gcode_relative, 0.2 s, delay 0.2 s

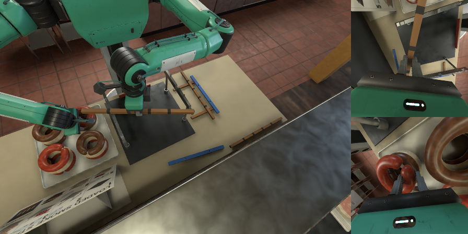R 380 -316 91, -33 9 -94, 91 -25 -34, 33. L 572 -63 340, 0 -1 -100, -91 42 0, 13. Base. Camera 885 -121 864, -39 27 -88, 45 89 7

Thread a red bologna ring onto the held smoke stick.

T1 G91 G1 X9.6 Y-5.2 Z48.1 A5.8 B-3.1 C-6.7 S0.0
T2 G91 G1 X0.0 Y0.0 Z0.0 A0.0 B0.0 C0.0 S0.0
